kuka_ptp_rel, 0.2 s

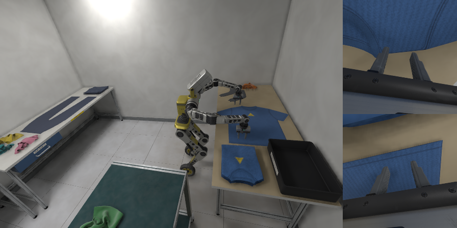R joints 109 45 -120 75 -72 78 -65, 530 -316 864, 0 0 -100, -100 1 0, 46. L joints 100 45 -105 74 -81 84 -63, 536 307 864, 1 0 -100, -100 1 -1, 46. Torso joints 311. Base. Camera 316 -1528 1913, -28 80 -54, 96 25 -13

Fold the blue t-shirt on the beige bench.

R: PTP_REL {A1 -2.55, A2 -0.07, A3 -0.51, A4 -0.28, A5 -0.86, A6 -2.74, A7 -0.10}
L: PTP_REL {A1 -1.54, A2 -0.43, A3 -2.04, A4 -0.22, A5 -0.02, A6 -3.33, A7 0.00}
SET_torso({t1 1.2})
